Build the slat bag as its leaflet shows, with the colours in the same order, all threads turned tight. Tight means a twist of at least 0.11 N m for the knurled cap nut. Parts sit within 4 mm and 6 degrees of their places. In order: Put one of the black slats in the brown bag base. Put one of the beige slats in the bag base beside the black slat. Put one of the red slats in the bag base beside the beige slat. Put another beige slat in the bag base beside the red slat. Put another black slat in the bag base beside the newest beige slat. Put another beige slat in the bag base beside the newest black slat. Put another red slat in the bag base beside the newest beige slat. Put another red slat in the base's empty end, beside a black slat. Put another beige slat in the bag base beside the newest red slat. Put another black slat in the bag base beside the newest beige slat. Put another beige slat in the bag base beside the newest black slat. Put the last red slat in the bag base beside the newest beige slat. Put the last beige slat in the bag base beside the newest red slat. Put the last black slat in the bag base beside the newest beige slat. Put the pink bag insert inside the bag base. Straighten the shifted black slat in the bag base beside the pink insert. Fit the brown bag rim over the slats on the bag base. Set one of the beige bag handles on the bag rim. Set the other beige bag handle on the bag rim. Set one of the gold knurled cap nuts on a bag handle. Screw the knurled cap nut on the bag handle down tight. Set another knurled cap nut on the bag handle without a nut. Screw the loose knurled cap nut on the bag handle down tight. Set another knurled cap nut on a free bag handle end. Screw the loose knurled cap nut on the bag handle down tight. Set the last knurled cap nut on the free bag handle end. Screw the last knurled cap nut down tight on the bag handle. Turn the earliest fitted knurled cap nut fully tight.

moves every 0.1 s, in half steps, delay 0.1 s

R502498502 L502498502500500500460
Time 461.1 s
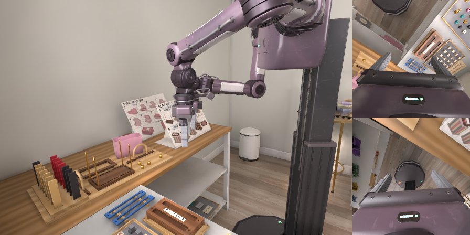C516 R519585507500600500513500599110e605546532 L506570423500600500487500401110e549473371

R506498512 L502498502500500500460
R513498526500502502500 L502498502500500500460
R522496547500508506500
R530494569502516514500 L504498502500500500460
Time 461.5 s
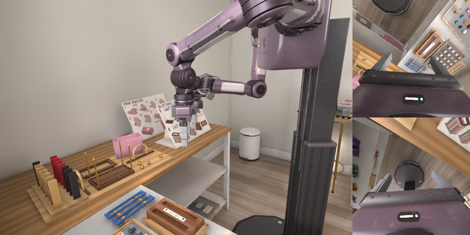C516 R520585511499600500514500599110e607546532 L506570423500600500487500401098e549473371

R537492591505524520500 L504498502500500500460
R544492605507530524500 L504498502500500502460
R546492613509532524500 L502498502500500502462
R546490615509534524500
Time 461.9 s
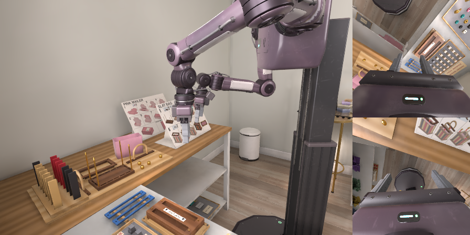C516 R529583531484599506533500594110e623546542 L506570424500600501487500401040e549473370

R544490615511534524500
R546490617515534524500
R546488617515534524500
R548488618517534523500
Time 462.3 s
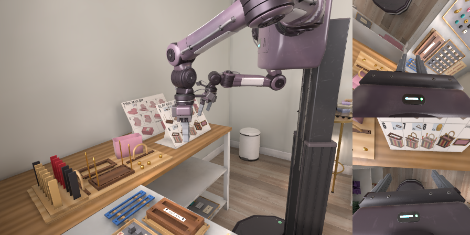C516 R538581556470593520556500583110e642539553 L506570424500600501487500401024e549473370

R550488618519534521500
R550488618519532519500
R550488618521532517500
R552488616523534515500e524436569 L502498500
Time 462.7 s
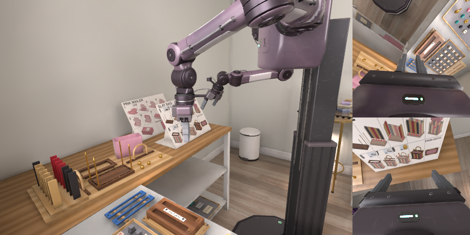C516 R549578582464584540575501566110e657527564 L506570424500600500487500401024e549473370

R548488608520530513500e518448551
R543490595516524511500
R534492571512516508500
R524494545506508502500
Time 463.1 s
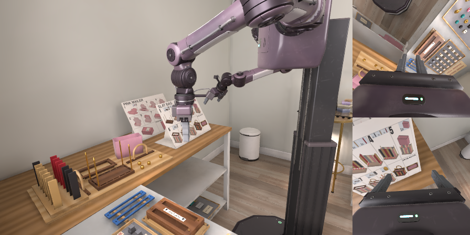C516 R558576604466574558587501549110e663517572 L506570424500600500487500401024e549473370

R513496524
hold
hold
R502500500
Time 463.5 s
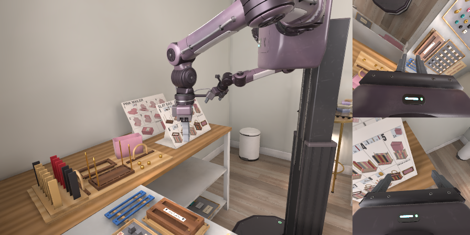C516 R560576609467573560588500548110e666517569 L506570424500600500487500401024e549473370

hold
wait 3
R504498498 L504498500
hold
R502498498
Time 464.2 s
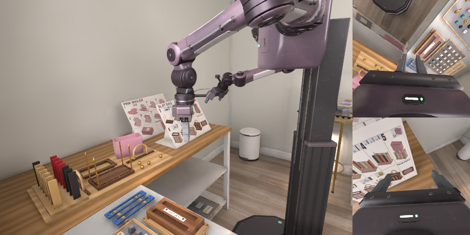C516 R560576609467573560588500548110e666517569 L506570424500600500487500401024e549473370

hold
hold
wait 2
L504500504502502500500
L504502510504504500500
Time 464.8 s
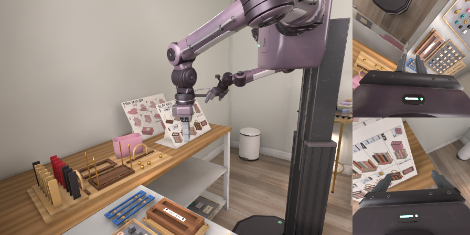C516 R560576609467573560588500548110e666517569 L506570424500600500487500401024e549473370

L505504516506504500500
L505506522510506500500
L505506528512508500500
L507506530514508500500e506518496
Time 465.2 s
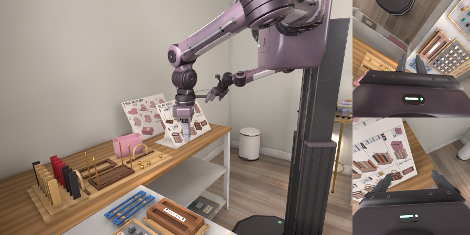C516 R560576609467573560588500548110e666517569 L507571428500600506483506402024e549474370

L505506536516510499500e504522498
L505508540518512501500e504520498
L505506544522512503500e508520496
L506504546524514503500e510520494
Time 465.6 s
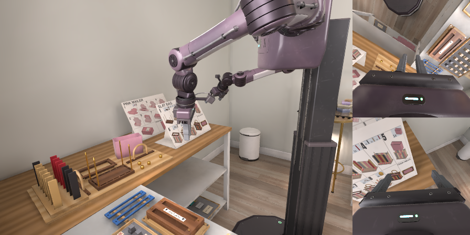C516 R560576609467573560588500548110e666517569 L507573436501598519475518405024e550478370

L504502548524516505500e508520496
L502500552526516507500e512522494
L500494552528514509500e512520494
L500492552530514511500e516524491
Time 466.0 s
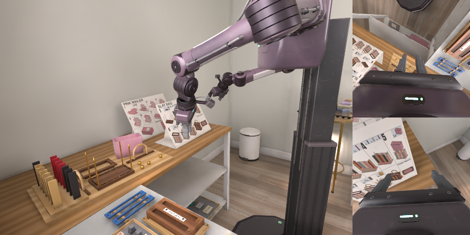C516 R560575609467573560588500548110e666517569 L508573447500593537463535414024e552482368

L498488552533516515500e518528491
L494484548533516517500e520526491
L490478546533516521500e522526491
L487474542533514525500e522524491
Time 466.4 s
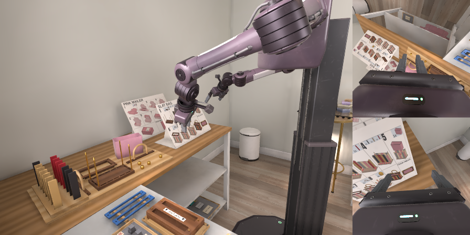C516 R561575609467573560588500548110e666517569 L506571458496581558449549429024e556487366

L485470537531514527500e526524489
L481466529531512531500e528524489
L477462523531510537500e530522489
L474456515529508541500e530520489
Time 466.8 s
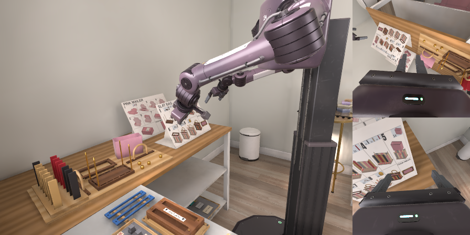C516 R560576609467573560588500548110e666517569 L503565465489566574434551445024e562493364

L472452505527506543500e532518489
L470448499526504549500e532518489
L466444493524502553500e532520491
L462440489520498557500e530522495
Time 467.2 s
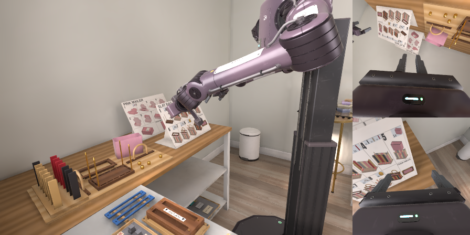C516 R560576609467573560588500548110e666517569 L495553467473539588414532459024e569496361

L457436483518492561500e530524497
L453432478516486565500e528530501
L447428468512478568500e528536507
L442426452510468568500e532544511
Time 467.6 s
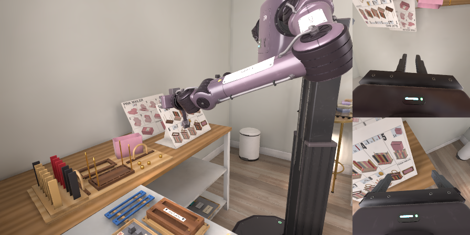C516 R560576609467573560588500548110e666517569 L485539463454511588411494455024e575501360

L440428432508456568500e537552517
L441432406504444566500e541556523
L446430368500430564500e549560526
L452422329500418562500e551562532
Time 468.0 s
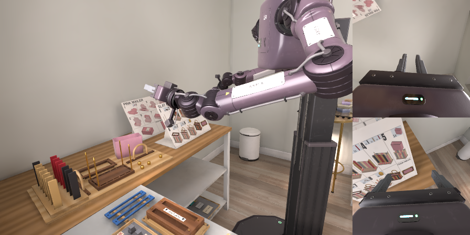C516 R560575609467573560588500548110e666517569 L473525449432482571438462431024e583511363

L465400301502412560500e543560539
L483364286510414558500e526556547
L505322284524422559500e498554554
L533286285538434567500e464550563
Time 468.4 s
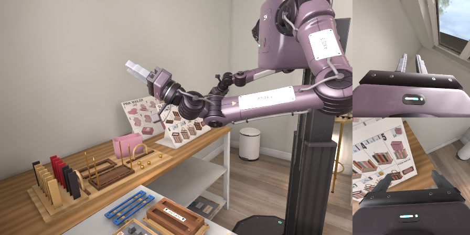C516 R561575608467573560588500548110e666517569 L465498401421441514519453414024e592523371

L565274296547448574500e434542570
L598294309551462576500e416528573
L622336324550470574500e408516573
L639382337550474572500e404502573
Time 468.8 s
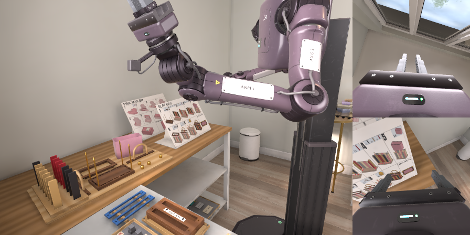C516 R560576609467573560588500548110e666517569 L481454357466413466563506422024e581531384

L649428349548476570500e402490573
L650472363548478568500e402478573
L640514379548480566500e404466573
L625546402548482564500e408454573
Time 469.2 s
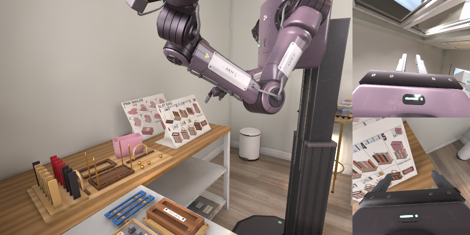C516 R560575608467573560588500548110e666517569 L513443325518427434558562447024e562530399

L606570424546484563500e412442571
L584588445546486559500e420434569
L565598466544488555500e428426564
L546600484542488553500e436420560
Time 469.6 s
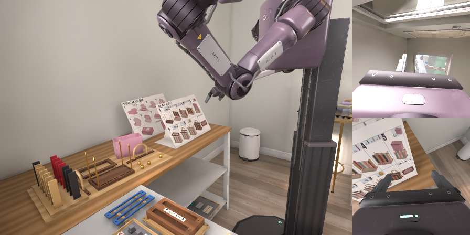C516 R560575608467573560588500548110e666517569 L534460309551469420528594481024e545520413

L530596499540488547500e442414550
L518586507539488539500e451410540
L512576512537488535500e461408527
L510566514539490529500e467406517
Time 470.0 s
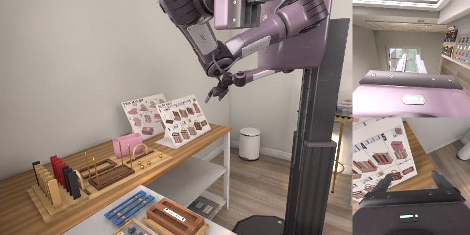C516 R560575609467573560588500548110e666517569 L539481309562511422497599512024e533502424

L508556514539490525500e474406507
L505550516539492521500e478404499
L503544516539494519500e488410490
L497538518539498519500e494414486
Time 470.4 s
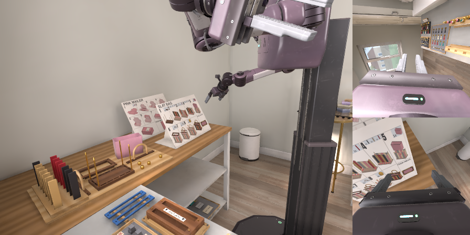C516 R560575609467573560588500548110e666517569 L540493313562543435479590539024e527482426

L493536520539500517500e499412484
L487532524539504517500e504414486
L479526529537506517500e509420482
L475522531535508517500e513424482
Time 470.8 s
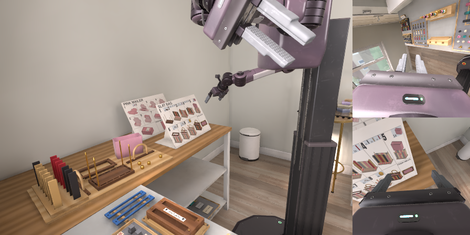C516 R560575608467573560588500548110e666517569 L537501317555568450469571563024e526464423

L471518533533510517500e517428481
L465512535531510517500e519432483
L463508537531512517500e523434483
L461502537529514517500e525440483
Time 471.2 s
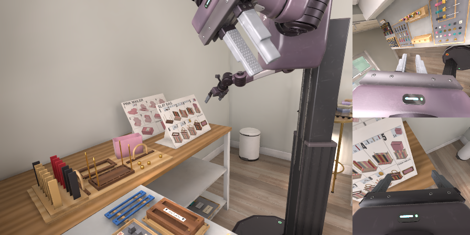C516 R560575608467573560588500548110e666517569 L530505325542584466467550580024e530448420

L461496537525514517500e526446485
L461492537523516517500e526448485
L463490537523516517500e528452485
L463486537521514515500e528458485
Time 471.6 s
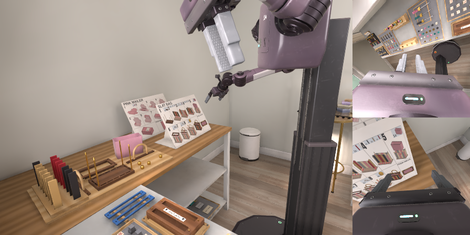C516 R560575608467573560588500548110e666516569 L520504333528594478472529592024e535435417

L465482535519514515500e528462485
L467480533516514513500e528466487
L471480531514514514500e526468489
L473478529512514514500e524472491
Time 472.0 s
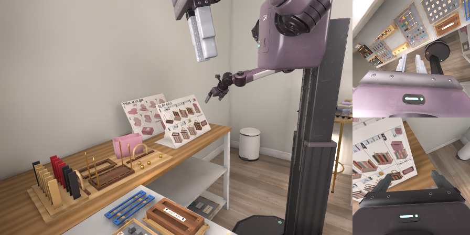C516 R560575608467573560588500548110e666517569 L512501341516598489480514597024e541427414

L477478525510512512500e522476491
L481478523508512510500e520480489
L483480521508510510500e520482491
L487482518508508510500
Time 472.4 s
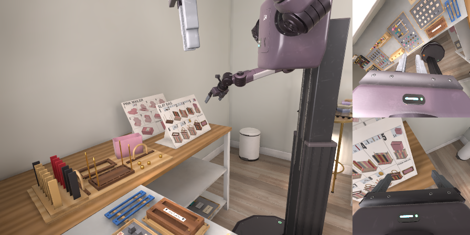C516 R560576608467573560588500548110e666517569 L507496346506600495489505599024e546421412

L489484516506508508500
L490486512504506506500
L494490510502504504500
L498492508502502502500
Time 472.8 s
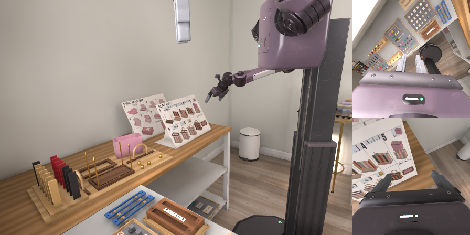C516 R560575608467573560588500548110e666517569 L504493349501600499494501600024e549419411

L500494504502502502500
hold
hold
B500500499
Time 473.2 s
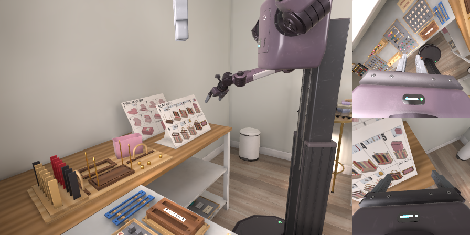C516 R560575608467573560588500548110e666517569 L503492350500600500495500600024e550418411

B503502492
B507505479
B511509465
L496502500 B515511453
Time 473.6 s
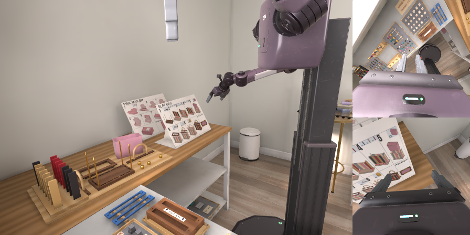C516 R565575610470573561590500544110e667517567 L497492354500600500499500600024e547418412

B519514443
B521515435
B523516429
B524517427
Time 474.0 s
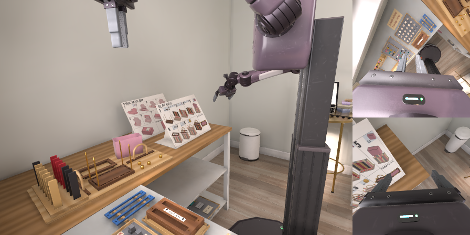C516 R579575614482573566596500527110e672517555 L466493374500600500517500598024e528418422

B523517428
B522516431
B520514437
B518513445
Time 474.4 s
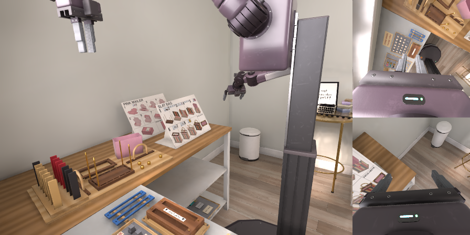C516 R599575616496573568600500506110e677517537 L436492406500600500538500592024e507418439

B514510455
B510507468
B506504482
B502503492
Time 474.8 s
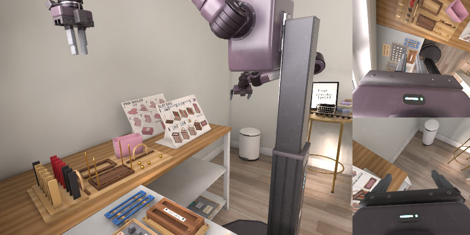C516 R610576615505573568600500493110e678516525 L423493427500600500549500587024e496418453

B501504489
B503509477
B505515463
B507520450
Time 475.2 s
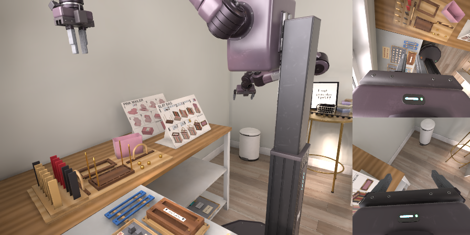C516 R616576612508573568599500488110e678516521 L420492434500600500554500584024e493418456

B509523440
B511525433
B512527429
B512527427
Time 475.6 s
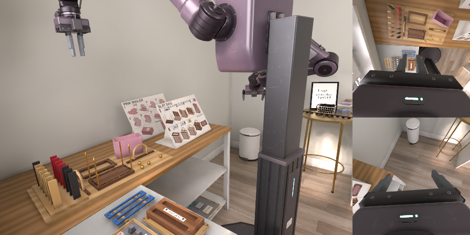C516 R631575601521573565595500470110e676517501 L405493463500600500569500573024e483418469

B511527428
B510525433
B509523440
B508519449
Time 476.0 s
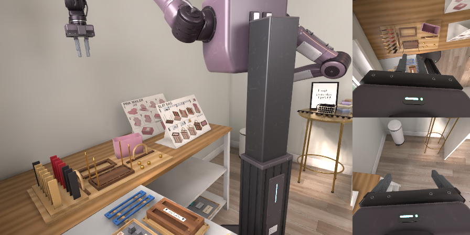C516 R647575585534573559587500450110e670517477 L397492498500600500582500557024e474418488

B506515460
B503510473
B501505487
hold
